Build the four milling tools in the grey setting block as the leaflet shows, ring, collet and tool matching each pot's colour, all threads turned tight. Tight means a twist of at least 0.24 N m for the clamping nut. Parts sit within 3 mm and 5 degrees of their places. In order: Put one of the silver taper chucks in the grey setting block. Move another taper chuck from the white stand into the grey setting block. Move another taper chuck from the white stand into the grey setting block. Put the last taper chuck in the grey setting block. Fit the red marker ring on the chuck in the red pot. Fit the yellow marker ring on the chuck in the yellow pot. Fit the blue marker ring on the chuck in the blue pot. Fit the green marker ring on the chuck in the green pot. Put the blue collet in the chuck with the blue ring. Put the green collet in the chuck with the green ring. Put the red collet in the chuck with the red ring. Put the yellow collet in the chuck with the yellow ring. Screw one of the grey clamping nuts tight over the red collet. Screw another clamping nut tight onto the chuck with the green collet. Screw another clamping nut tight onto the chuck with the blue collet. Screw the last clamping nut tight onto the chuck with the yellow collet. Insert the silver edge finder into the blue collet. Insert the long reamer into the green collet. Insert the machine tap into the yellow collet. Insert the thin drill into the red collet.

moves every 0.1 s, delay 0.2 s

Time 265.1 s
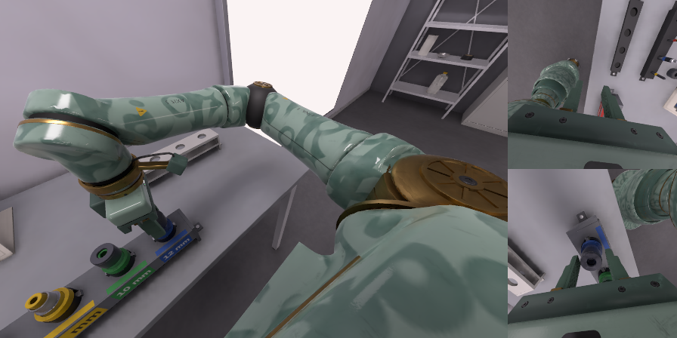C546 R450582290499600500555501417047e502543338 L392569195500600500432500573035e404543130 E454546

R500500500500488500500
R501500500500475500500
R501500500500460500500
R500499500500450500500
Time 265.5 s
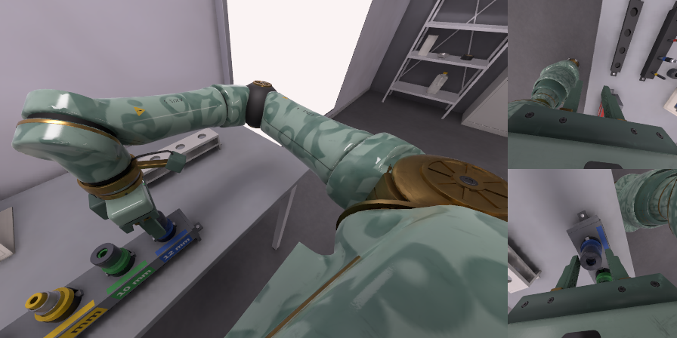C546 R450582290499600500565501424047e502543338 L392569195500600500432500573035e404543130 E454546

R500499500500445500500
R500499500500445501500
R501499500500446501500
R501500500500445500500
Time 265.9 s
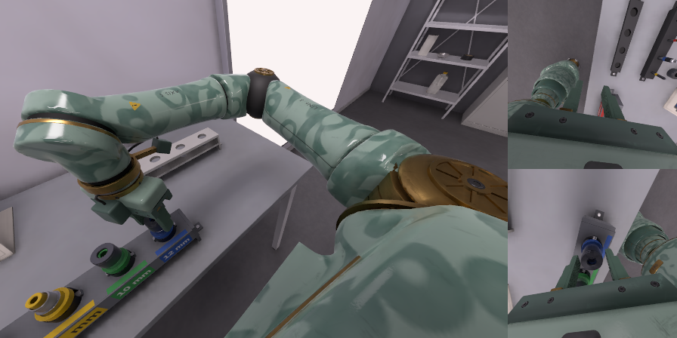C546 R450583290500600500597500478047e502537339 L392569195500600500432500573035e404543130 E454546

R501500500501445500500
R500499500500445500500
R500499500500445500500
R500499500500445501500
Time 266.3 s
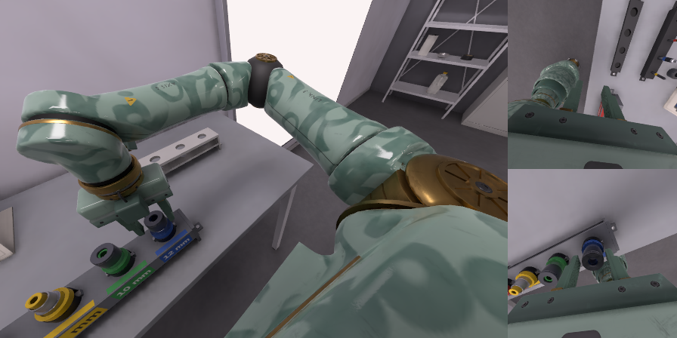C546 R450583290500600500577500563047e503531339 L392569195500600500432500573035e404543130 E454546

R501499500500446501500
R501499500500445500500
R500499500500445500500
R500500500500445500500
